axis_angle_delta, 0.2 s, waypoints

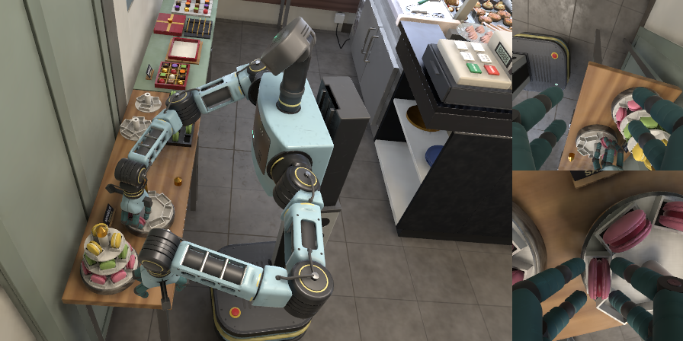R 484 49 66, 0 0 -100, -46 -89 0, 22, tips 18 -19 131, 19 19 131, -19 19 131, -19 -19 131. L 411 374 241, 2 -21 -98, 99 11 0, 63, tips 19 40 131, 19 -40 131, -19 -40 131, -19 40 131. Base. Camera 378 896 1203, -19 -66 -73, -98 16 11

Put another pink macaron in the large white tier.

right position: 0.5 0.8 2.7; gripper: 2.4; thumb: 0.0 -0.1 0.0; index: 0.0 0.1 0.0; middle: 0.0 0.1 0.0; ring: 0.0 -0.1 0.0
left position: 0.0 0.0 0.0; thumb: 0.0 0.0 0.0; index: 0.0 0.0 0.0; middle: 0.0 0.0 0.0; ring: 0.0 0.0 0.0
base: 0.0 0.0 0.0
